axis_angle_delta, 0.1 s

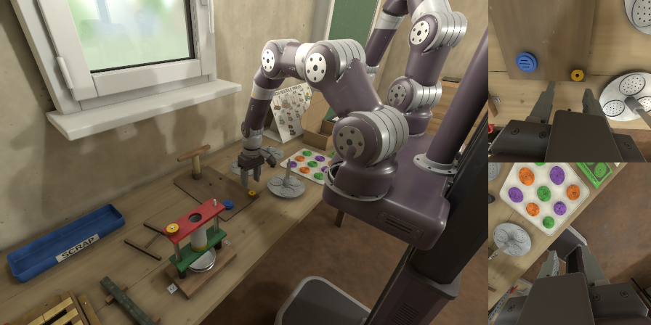R 248 -328 273, 0 0 -100, -60 -80 0, 42. L 448 72 98, -1 1 -100, -16 -99 -1, 50. Base. Camera -40 661 666, 56 -63 -53, -74 -67 1

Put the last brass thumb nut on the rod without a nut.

right position: 0.0 0.0 0.0
left position: 0.3 -1.7 -2.2; rotation: -0.07 -0.11 0.99 4.2
base: 0.0 0.0 0.0
